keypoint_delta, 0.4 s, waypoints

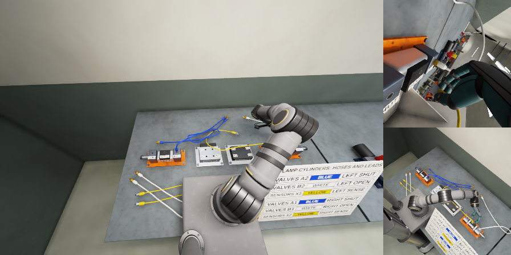R 506 573 327, 28 35 -89, 95 0 30, 7, tips 16 28 104, 21 49 105, 6 48 105. Base. Camera 1543, 0 81 59, 100 0 0

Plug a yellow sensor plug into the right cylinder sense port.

R508510510511499503497499500t498518494i498491497m498492496 B500500500
